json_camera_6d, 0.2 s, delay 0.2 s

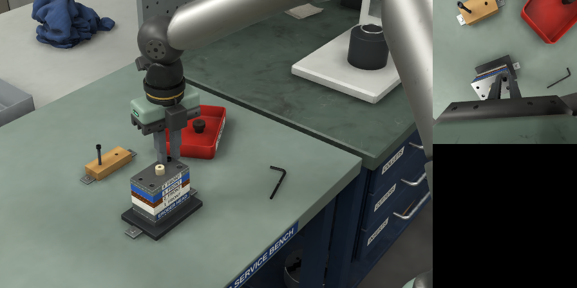R -86 18 1073, 0 82 58, 83 -32 46, 16. Camera 741, 0 -82 -58
{"arm": {"position": [-0.086, 0.018, 1.073], "rotation": [-0.560, -0.478, 0.677, 0.828, -0.323, 0.458], "gripper": 0.016}}

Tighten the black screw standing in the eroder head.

{"arm": {"position": [-0.086, 0.019, 1.073], "rotation": [0.228, -0.556, 0.800, 0.974, 0.131, -0.186], "gripper": 0.000}}
